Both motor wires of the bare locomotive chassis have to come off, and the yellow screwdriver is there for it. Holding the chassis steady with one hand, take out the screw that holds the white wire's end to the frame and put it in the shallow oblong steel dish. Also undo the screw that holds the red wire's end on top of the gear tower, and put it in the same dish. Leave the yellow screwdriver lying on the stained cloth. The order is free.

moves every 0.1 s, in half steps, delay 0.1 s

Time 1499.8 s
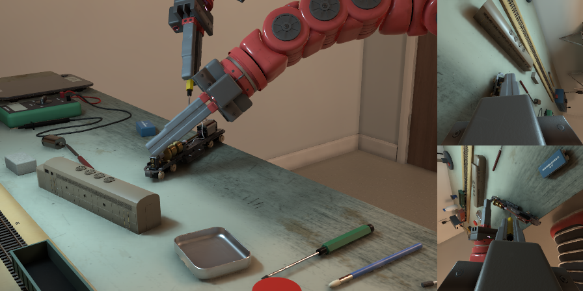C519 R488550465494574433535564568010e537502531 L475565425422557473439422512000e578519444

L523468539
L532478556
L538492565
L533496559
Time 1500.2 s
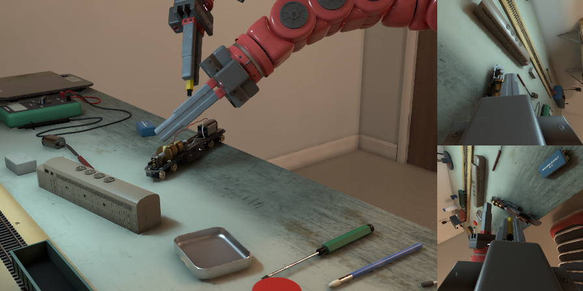C519 R488550465494574433535564568010e537502532 L479561432422557474438422512000e581518449

L523498539
hold
hold
hold
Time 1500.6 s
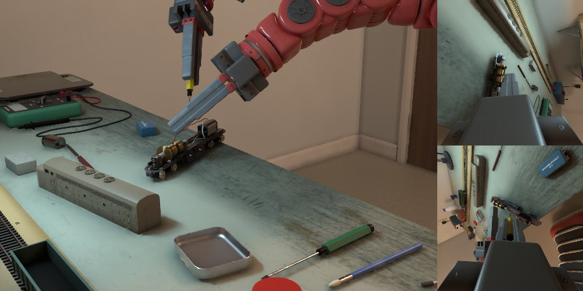C519 R488550465494574433535564568010e537502531 L482561438422557473438422512000e585519454

hold
L504496498496508499500
L505496497488516499500
L509496495482526496500
L511496493478534496500
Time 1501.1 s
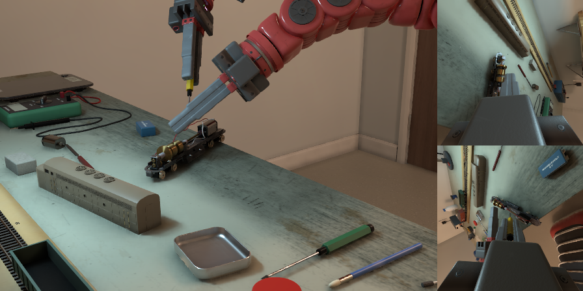C519 R488550465494574433535564568010e537502532 L482561438422557475438423516000e586519454

L510494490477538494500
L510492490474540495500
L511494489472540493500
L513496493472540493500
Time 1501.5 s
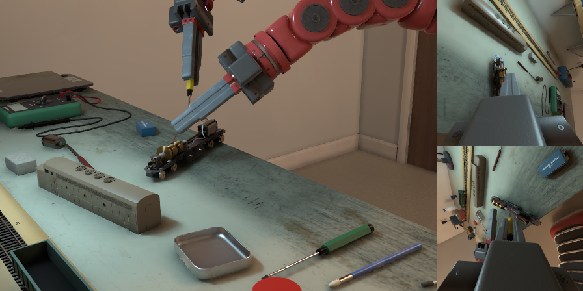C519 R488550465494574433535564568010e537502532 L483560436420557483441428537000e589521450

L511494493472540496500
L512492491472540496500
L512494491474542495500e504512437
L513496493472542493500e501508434
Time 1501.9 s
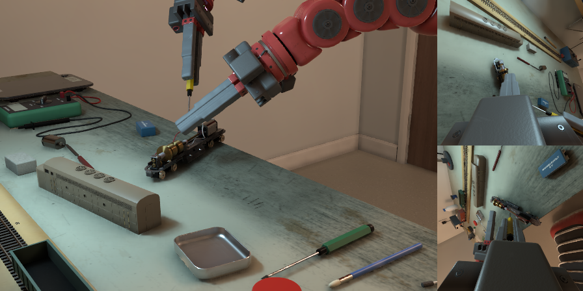C519 R488550465494574433535564568010e537502532 L485560435419558492450438560000e591523443

L512494491472542493500
L512492494474542495500
L513494493474540495500
L515496494472540493500
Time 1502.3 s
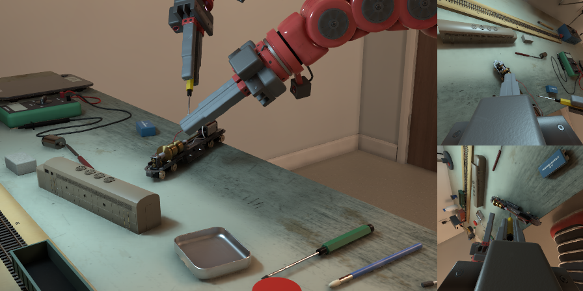C519 R488550465494574433535564568010e537502532 L487560434420560502464450579000e591524433

L515498491472540493500
L513496490472540493500
L514498488474540495500
L516496490475542493500
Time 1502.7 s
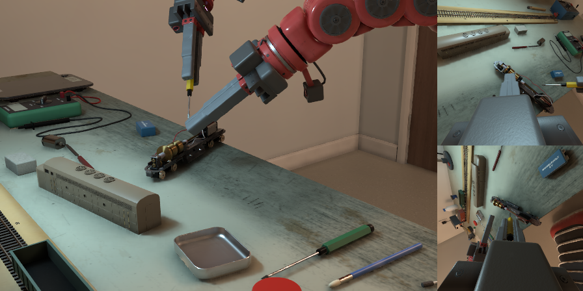C519 R488550465494574433535564568010e537502532 L489560432424564510482465592000e591523424

L516496490475542493500
L514496488472540493500
L516498490472540493500
L516498490472540493500
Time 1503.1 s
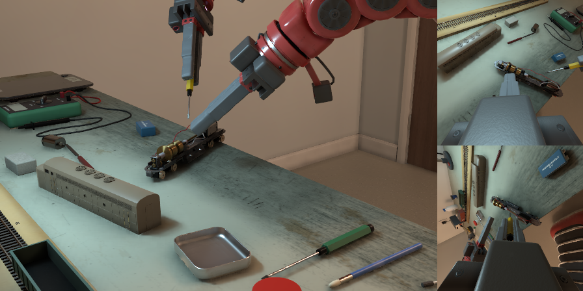C519 R488550465494574433535564568010e537502532 L491559431430569517504479598000e589520417

L516498490475538493500
L516498490477534494500
L513498493481528495500
L511496493485524496500
